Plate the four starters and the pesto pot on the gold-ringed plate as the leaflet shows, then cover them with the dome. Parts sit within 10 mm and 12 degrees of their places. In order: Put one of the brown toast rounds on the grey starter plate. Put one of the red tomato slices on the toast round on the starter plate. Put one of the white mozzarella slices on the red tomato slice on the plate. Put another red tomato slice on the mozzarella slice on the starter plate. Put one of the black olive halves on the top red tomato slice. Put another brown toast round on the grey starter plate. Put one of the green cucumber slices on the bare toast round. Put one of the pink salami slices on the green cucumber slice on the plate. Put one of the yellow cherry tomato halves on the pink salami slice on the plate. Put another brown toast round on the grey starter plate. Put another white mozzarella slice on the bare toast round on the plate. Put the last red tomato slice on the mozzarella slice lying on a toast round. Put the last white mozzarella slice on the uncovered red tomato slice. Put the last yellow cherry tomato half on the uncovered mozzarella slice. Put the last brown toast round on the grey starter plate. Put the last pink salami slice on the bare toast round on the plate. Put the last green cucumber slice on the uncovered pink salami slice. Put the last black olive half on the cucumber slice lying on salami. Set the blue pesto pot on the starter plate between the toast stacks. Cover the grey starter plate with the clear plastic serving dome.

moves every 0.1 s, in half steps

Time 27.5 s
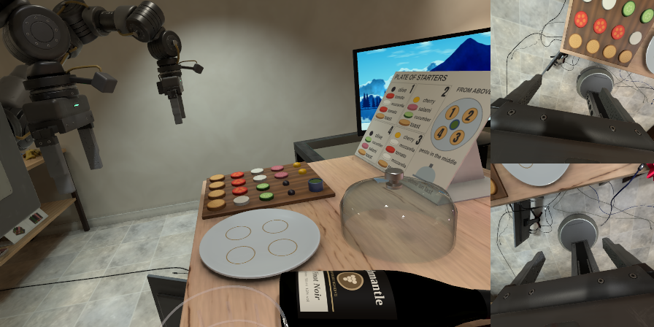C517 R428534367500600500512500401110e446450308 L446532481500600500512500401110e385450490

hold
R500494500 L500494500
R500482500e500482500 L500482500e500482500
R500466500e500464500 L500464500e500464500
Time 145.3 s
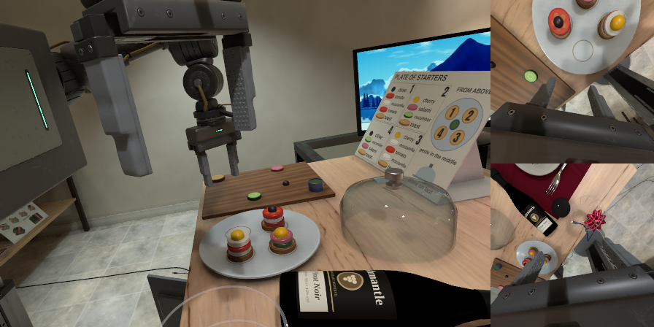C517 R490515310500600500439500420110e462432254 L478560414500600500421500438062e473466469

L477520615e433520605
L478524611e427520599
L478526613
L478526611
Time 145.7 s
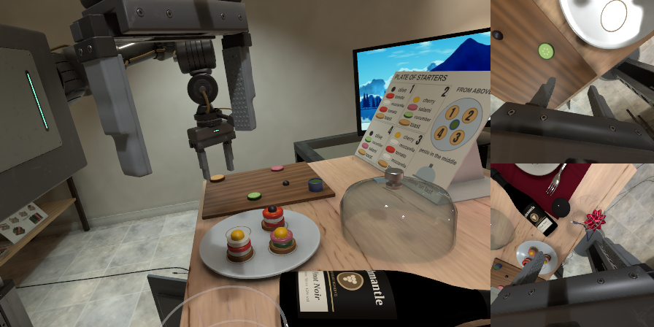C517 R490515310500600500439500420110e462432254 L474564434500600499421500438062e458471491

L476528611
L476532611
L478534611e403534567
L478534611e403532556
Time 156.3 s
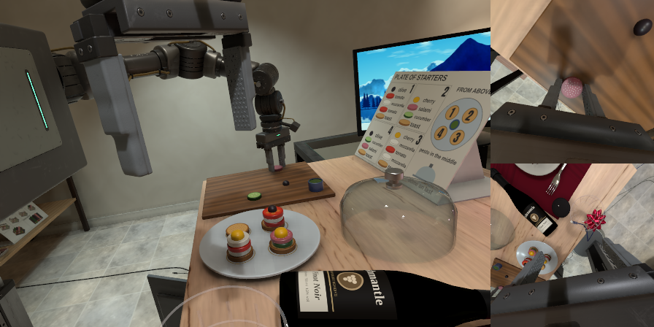C517 R490515310500600500439500420110e462432254 L515584487500600500422500438039e460487492

L481464446500500500497
L474464426
L469468412
L467472405500500500500e501480496
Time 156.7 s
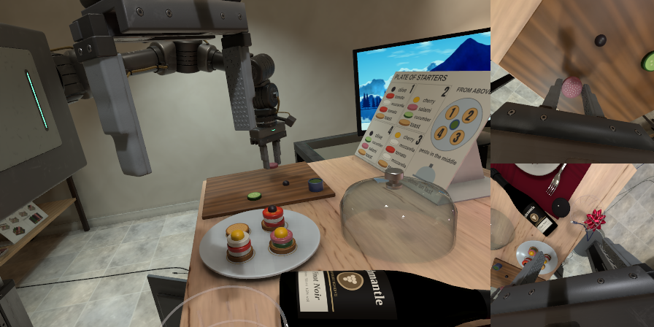C517 R489515310500600500439500420110e462432254 L510577473500600500422500438037e458483493

L466474402e508480490
L466478402499500502497e514482484
L464482401e521488478
L466484402e529490468
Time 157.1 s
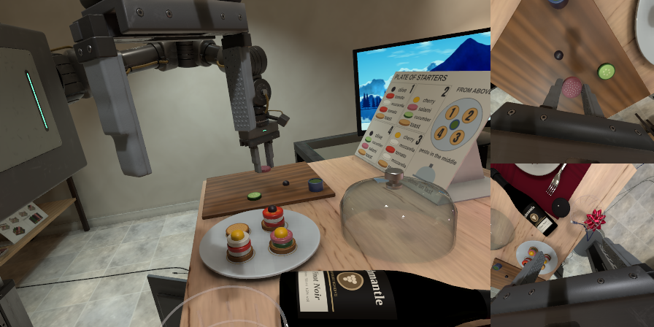C517 R490515310500600500439500420110e462432254 L503572453501600500422501438036e461480490

L465484400e533490463
L466486400e536478454
L465490400e540470444
L465492400e542478439
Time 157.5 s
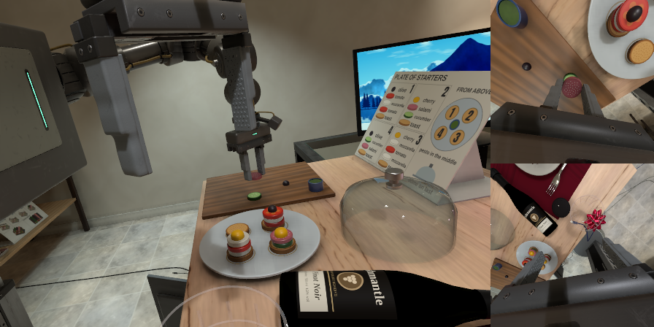C517 R490515310500600500439500420110e462432254 L496569432500600500422501438036e468475480

L465492400e542486432
L464496401
L465498400
L468502407
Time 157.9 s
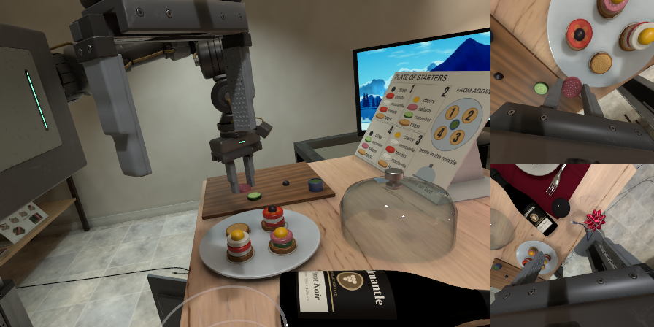C517 R490515310500600500439500420110e462432254 L490568414500600500422500438036e477474465

L472506419
L476506438
L484506458
L491504478
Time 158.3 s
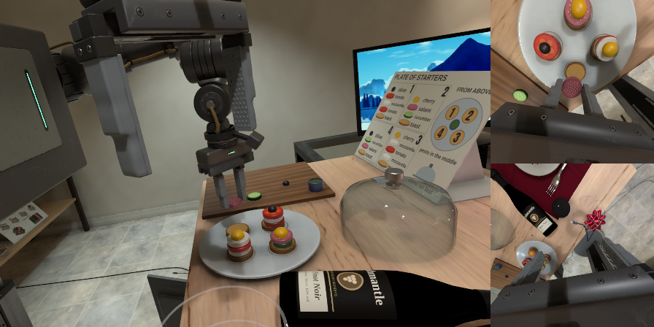C517 R490515310500600500439500420110e462432254 L484569398500600500422500438036e483475453

hold
L501502498
L500500500
L500500500
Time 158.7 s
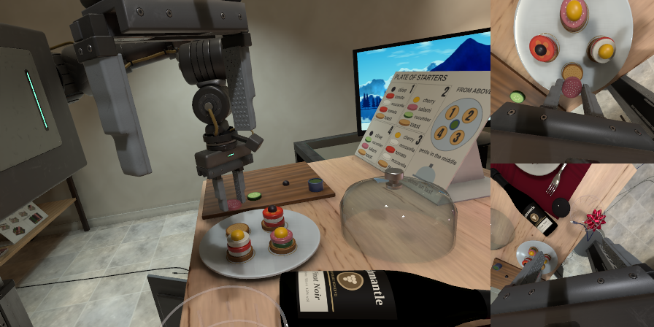C517 R490515310500600500439500420110e462432254 L484570397500600500422500438036e483476452

L500504500
L501526496
L503550492e510532484
L502558494
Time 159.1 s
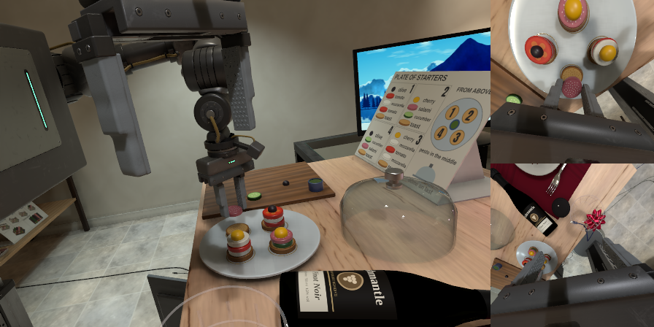C517 R489515310500600500439500420110e462432254 L484575396500600500422500438036e484479451

L503550499
L500534500
L500520500
L500508500
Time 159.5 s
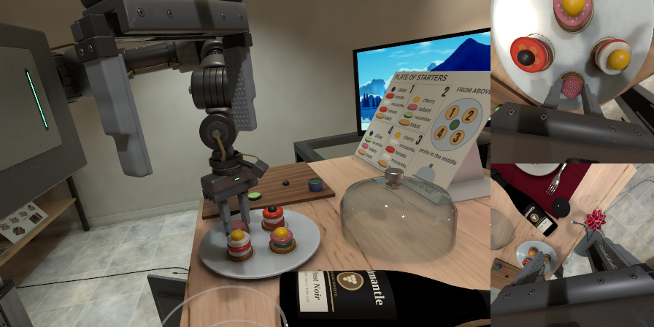C517 R490515310500600500439500420110e462432254 L484583396500600500422500438036e485485449

L498504499501500498517
hold
hold
hold
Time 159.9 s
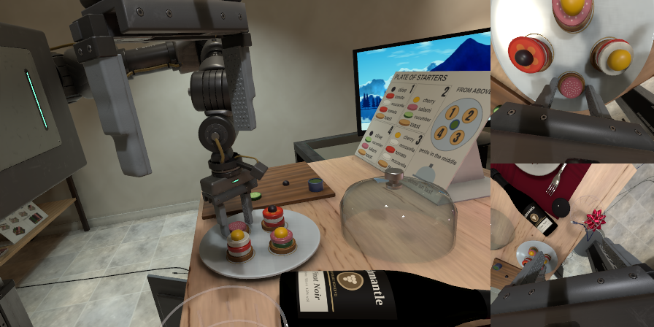C517 R490515310500600500439500420110e462432254 L484583396501600500422501438053e485486449

L499500502
hold
hold
hold
L500482504
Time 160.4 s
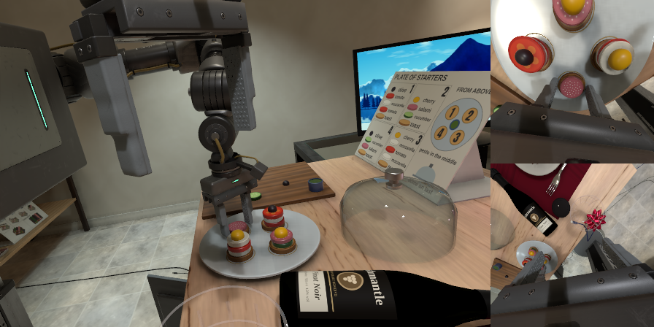C517 R490515310500600500439500420110e462432254 L484583396501600500422501438053e485486449

L503464514
L510454538
L515456563499500502505
L520470590
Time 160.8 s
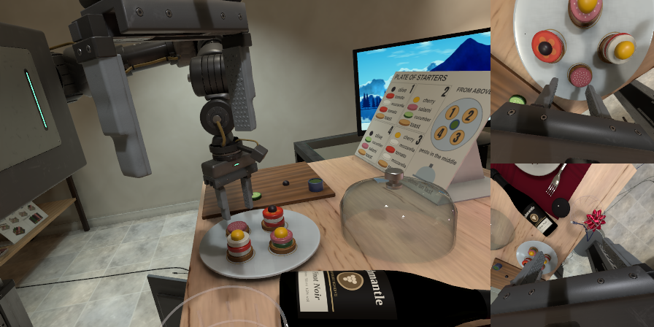C517 R490515310500600500439500420110e462432254 L486575403500600500422500438054e482480457

L525484607e453482598
L527500612500502500500e450492590
L526510610
L522518597500500500500
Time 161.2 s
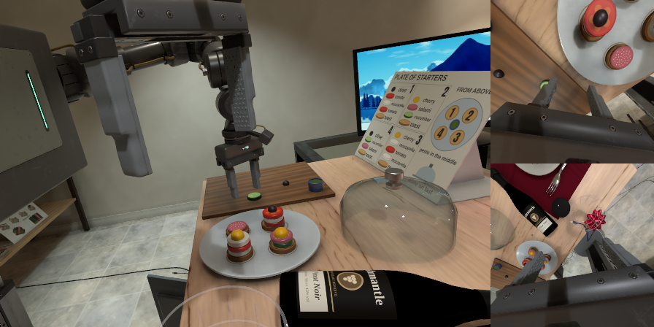C517 R490515310500600500439500420110e462432254 L491574425500600500421500439058e472478476

L518520579
L514520554
L509516533
L503510516
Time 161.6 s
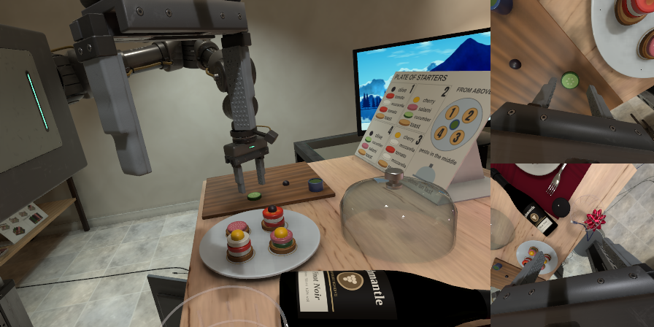C517 R490515310500600500439500420110e462432254 L494578438500600499421499438058e466481484

hold
hold
hold
hold
L503516499
